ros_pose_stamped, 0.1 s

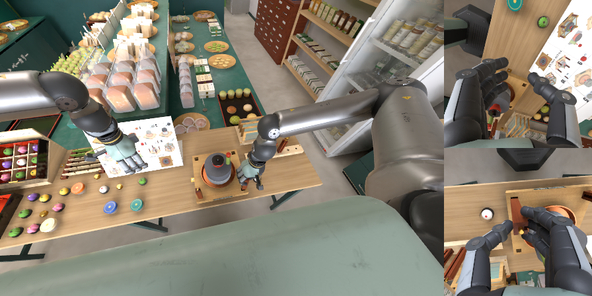R 351 -173 176, -1 9 -100, -1 100 9, 17, tips 0 -16 145, 23 13 145, 0 19 147, -23 12 145. L 447 251 307, -1 -1 -100, 94 34 -1, 31, tips 0 25 145, 23 -24 146, 0 -24 146, -23 -23 146. Base. Camera 125 -13 804, 54 -11 -83, -19 -98 0
right_pose: {position: {x: 0.3514, y: -0.1730, z: 0.1758}, orientation: {x: 0.006, y: -0.999, z: -0.045, w: 0.004}}
right_gripper: {position: 0.0173}
right_thumb: {thumb_x: 0.0000, thumb_y: -0.0161, thumb_z: 0.1448}
right_index: {index_x: 0.0230, index_y: 0.0129, index_z: 0.1452}
right_middle: {middle_x: 0.0000, middle_y: 0.0189, middle_z: 0.1470}
right_ring: {ring_x: -0.0230, ring_y: 0.0115, ring_z: 0.1453}
left_pose: {position: {x: 0.4466, y: 0.2507, z: 0.3073}, orientation: {x: -0.573, y: -0.819, z: 0.005, w: 0.002}}
left_gripper: {position: 0.0311}
left_thumb: {thumb_x: 0.0000, thumb_y: 0.0250, thumb_z: 0.1449}
left_index: {index_x: 0.0230, index_y: -0.0236, index_z: 0.1464}
left_middle: {middle_x: 0.0000, middle_y: -0.0238, middle_z: 0.1464}
left_ring: {ring_x: -0.0230, ring_y: -0.0234, ring_z: 0.1463}
base: {forward: 0.0000, left: 0.0000, turn_left: 0.000}

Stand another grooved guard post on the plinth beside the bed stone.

right_pose: {position: {x: 0.3507, y: -0.1715, z: 0.1702}, orientation: {x: 0.015, y: -0.999, z: -0.045, w: 0.005}}
right_gripper: {position: 0.0029}
right_thumb: {thumb_x: 0.0000, thumb_y: -0.0111, thumb_z: 0.1428}
right_index: {index_x: 0.0230, index_y: 0.0128, index_z: 0.1451}
right_middle: {middle_x: 0.0000, middle_y: 0.0127, middle_z: 0.1451}
right_ring: {ring_x: -0.0230, ring_y: 0.0112, ring_z: 0.1452}
left_pose: {position: {x: 0.4465, y: 0.2508, z: 0.3072}, orientation: {x: -0.573, y: -0.819, z: 0.005, w: 0.002}}
left_gripper: {position: 0.0315}
left_thumb: {thumb_x: 0.0000, thumb_y: 0.0252, thumb_z: 0.1449}
left_index: {index_x: 0.0230, index_y: -0.0237, index_z: 0.1463}
left_middle: {middle_x: 0.0000, middle_y: -0.0239, middle_z: 0.1463}
left_ring: {ring_x: -0.0230, ring_y: -0.0228, ring_z: 0.1466}
